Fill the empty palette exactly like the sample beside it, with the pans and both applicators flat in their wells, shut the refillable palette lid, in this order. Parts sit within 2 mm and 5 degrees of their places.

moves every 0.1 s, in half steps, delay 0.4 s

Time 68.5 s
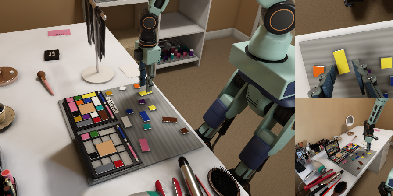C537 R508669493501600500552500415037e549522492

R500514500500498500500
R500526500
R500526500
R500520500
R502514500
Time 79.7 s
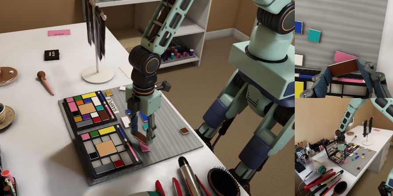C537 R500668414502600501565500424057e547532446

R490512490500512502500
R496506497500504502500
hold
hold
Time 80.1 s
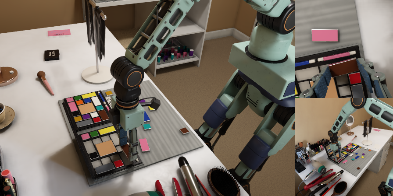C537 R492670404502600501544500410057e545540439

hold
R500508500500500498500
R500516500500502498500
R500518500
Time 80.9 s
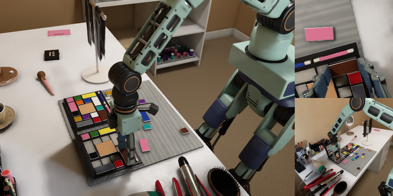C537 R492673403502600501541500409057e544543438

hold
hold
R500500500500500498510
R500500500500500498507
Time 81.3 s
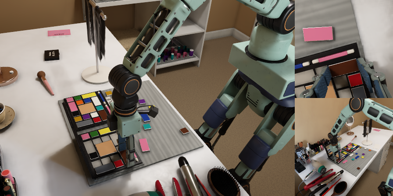C537 R492675403502600501541500409057e544544438

hold
hold
R500494502
R500480502
R498472514500500502500
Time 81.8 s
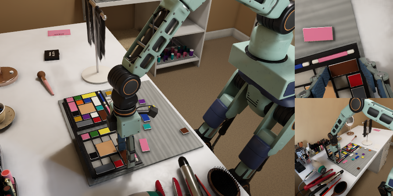C537 R492675403502600501541500409064e543544438

R492470537
R482476566500500502500
R474484589497500504500
R472492605497500504500
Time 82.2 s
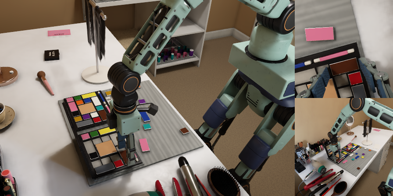C537 R492671404502600501542500409064e544541439

R471496609499500504500
R471500607499500504500
R471500607499500506500
R471500609497500506500
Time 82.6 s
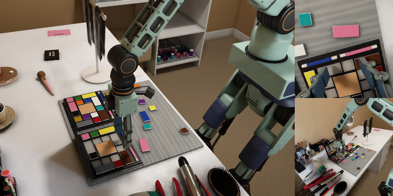C537 R487667423499600499542500409064e543535450

R471500607497500504500
R471500607499500504500
R471500609499500504500
R471500607499502506500
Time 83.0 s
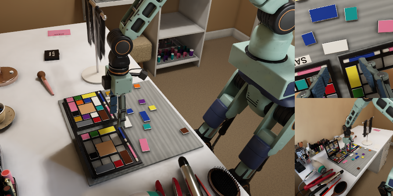C537 R481667447495600498542500409064e541532465

R471502609499502506500
R475502595499500504500
R480504578499500504500
R486506554
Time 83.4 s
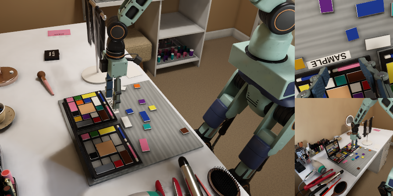C537 R475667470492600496541500409064e539533480

R492510533500500502500
R496508513
R497504504
hold
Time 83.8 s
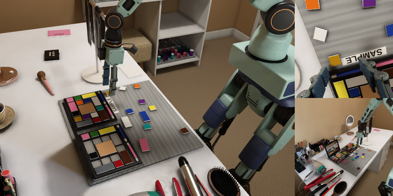C537 R470668488489599495541500409064e538535491

R500500500
hold
R500508500500500500473
R500522500
R500528500
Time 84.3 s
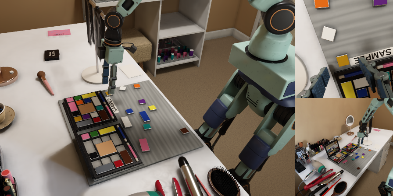C537 R470669490489599495541500409064e538536492

R498522500
R500516500
R500512500
R500506500
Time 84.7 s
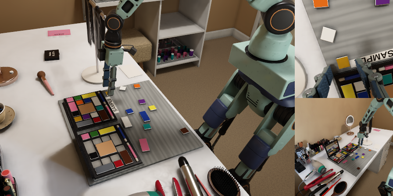C537 R470673490489599495541500409038e537539493

hold
hold
R500502500
hold
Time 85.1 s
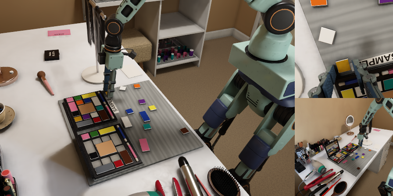C537 R469676490489599495541500409037e536541493

hold
hold
R500500500500500502486
hold
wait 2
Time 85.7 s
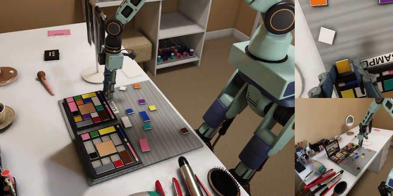C537 R469676490489599495541500409037e535541493

hold
hold
R500492500500500500496
R500480500
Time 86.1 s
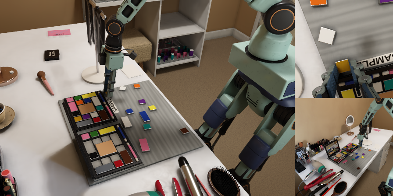C537 R469676490488599495541500409026e536540493

R500470488
R500464464
R500468433500500498500
R500478405
R499490388
R500496382
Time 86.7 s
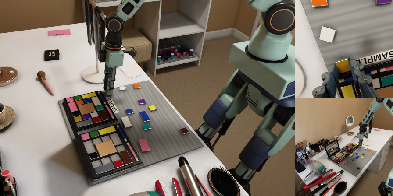C537 R469671488488599495541500409026e538536491

R501500380
R501502380
R500500384
R498500382
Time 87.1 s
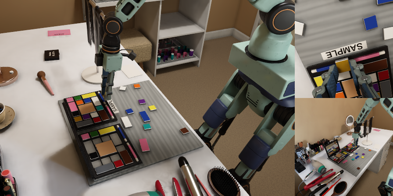C537 R469667467489599495541500409026e538535476

R500502382498498500500
R500502382
R500500384
R500500382
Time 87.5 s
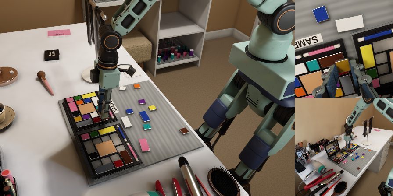C537 R469667440489599495541500409026e538538460

R500504394
R501508415
R500510441
R500514467
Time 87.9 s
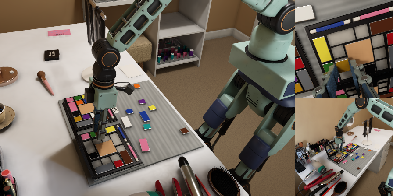C537 R469667414489599495542500409026e539545445

R498512486
hold
hold
hold
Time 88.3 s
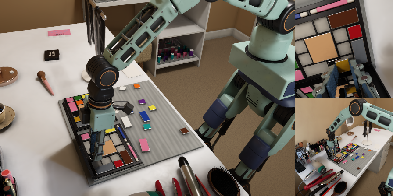C537 R469669398489599495542500409026e540552438

R500508500
R500514500502500498500
R500514500
R500510500
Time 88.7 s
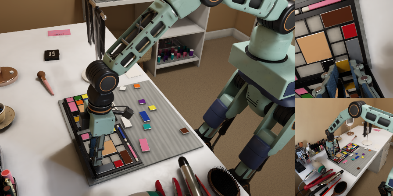C537 R469670397489599495542500409026e540552437

R502508500
R500506500
hold
hold
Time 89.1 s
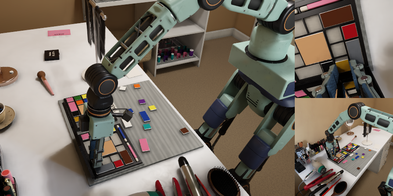C537 R469673396490599496542500409026e539555437

R500500500500500500540
R500500500500500500540
R500500500500500500540
R500502500500500500537
hold
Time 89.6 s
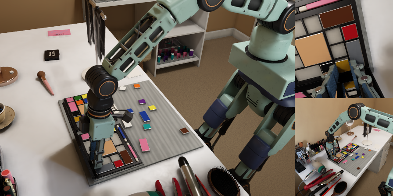C537 R469674396490599495542500409026e539555437

hold
R500496500
R500486500
R506474503
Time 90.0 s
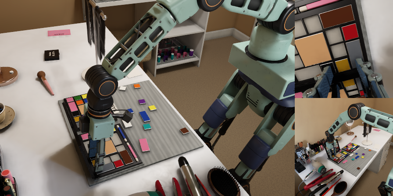C537 R469674397490599495542500409064e539555437

R528470515500504498500
R552472529500508498500
R579482546503512496500
R598494558503514492500
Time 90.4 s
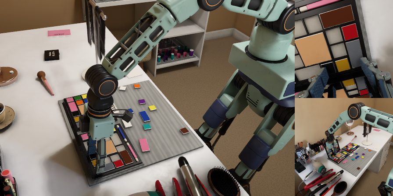C537 R469672396490599495542500409069e540553437

R607502561503514492500
R605504559503514492500
R589506550501514492500
R568508540501512492500
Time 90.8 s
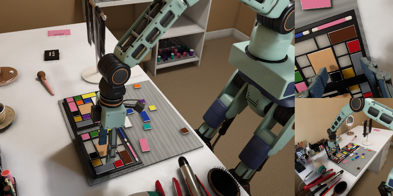C537 R483667404491600497536500407069e547537440

R544512526503510492500
R526512513
R511508504
hold
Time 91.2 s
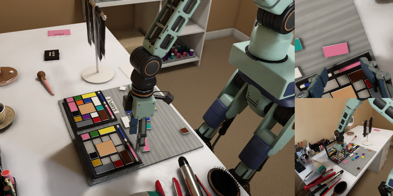C537 R504668416495600498525500403069e553527443

hold
R500514500500502498500
R502528502
R502530502
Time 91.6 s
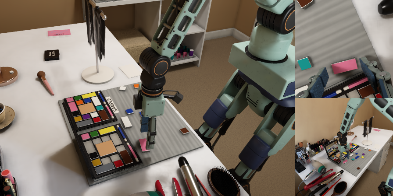C537 R509669419498600500522500402069e553527443

R502522500
R502514500
R500508500
hold
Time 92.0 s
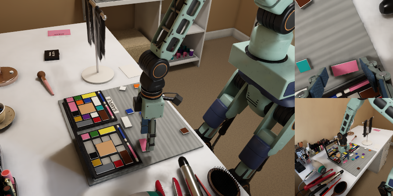C537 R509673419499600500521500402069e551530442

R500502500
hold
hold
R500500500500500500485
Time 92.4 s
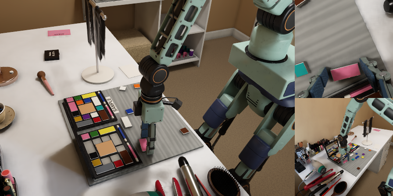C537 R509676419499600500521500402069e550531441

hold
hold
hold
R500498500
R500486500
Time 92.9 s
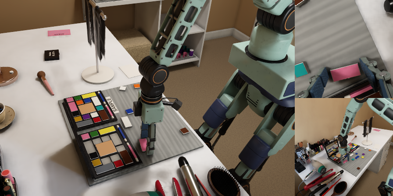C537 R509676419499600500521500402063e550531441

R496474499
R480466499500496500500
R458466497500494500500
R432476494500492500500
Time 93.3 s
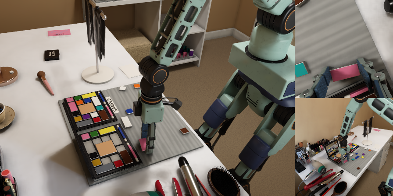C537 R509675419499600500521500402057e551531441

R410484492500488500500
R400494491500488500500
R400500491500488502500
R400502491500488502500
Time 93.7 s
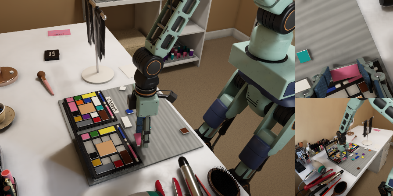C537 R500668419499600500526500403057e550530444

R404504491500488502500
R418506492498488502500
R438508495498490502500
R462510497500494502500
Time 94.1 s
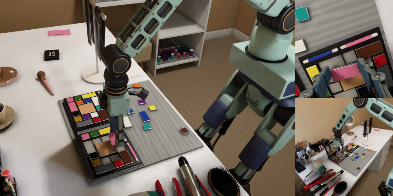C537 R478668417499600500535500406057e540543445

R480512497500496502500
R492508499
R498502500500500502500
hold
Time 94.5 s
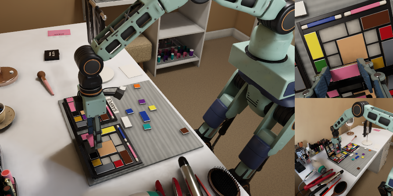C537 R464670416500600500541500409057e534556446

R500500500
hold
R500508500
R502514500502500498500
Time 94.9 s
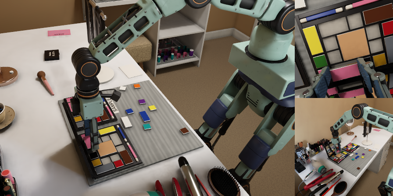C537 R463671415499600499542500409057e534557446

R500514498
R500508498
R500504500
R500504502
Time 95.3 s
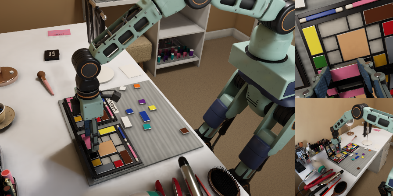C537 R463672415499600500542500409057e533558446

R500504500
hold
hold
R500500500
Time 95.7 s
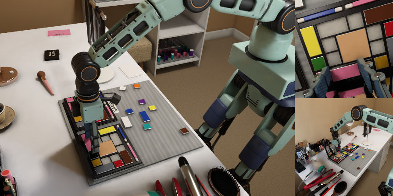C537 R463674415499600500542501409057e533559445

R500498500
R500500500
R498502500498500500500
hold
R500502500
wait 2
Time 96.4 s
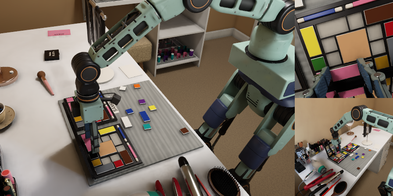C537 R463674415499600500542500409057e533560446

R500502500500500498510
R500502500500500498507
hold
hold
R500494502
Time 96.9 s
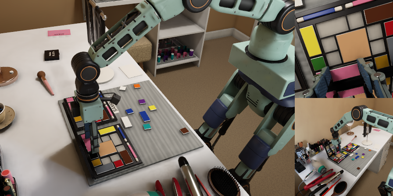C537 R463674415500600500542500409057e533560446

R502480502
R508470512500502500500
R521472530
R535478555500504500500
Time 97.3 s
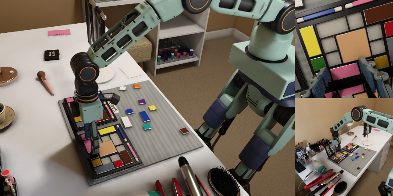C537 R463674415500600500542500409064e533560446

R548484575500506500500
R556492587500506500500
R559498592500506498500
R559500592500506498500e517448552
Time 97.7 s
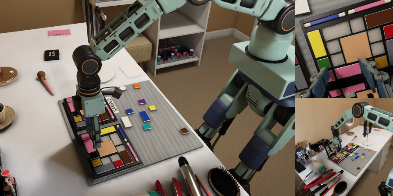C537 R466668420500600500541500409064e535549450

R559502592502506498500e518454550
R561502592502506498500
R560502590500506498500
R558502589500506498500
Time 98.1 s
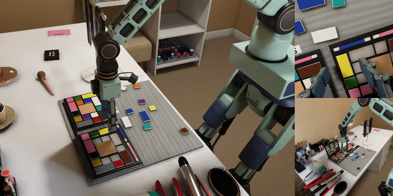C537 R479667439500600499536500407064e540535460

R559502592500506498500
R553504580500506498500
R544504564502504498500
R529506546502504498500
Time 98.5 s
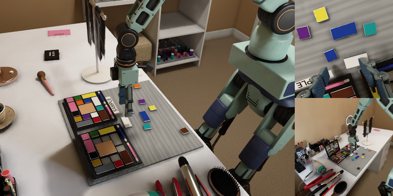C537 R492667459500600500532500405064e544526471

R518510527
R510510514
hold
hold
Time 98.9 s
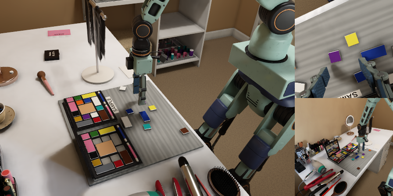C537 R503668475500600500529500404064e547522479

hold
R500514502500500500474
R500526502
R500528500
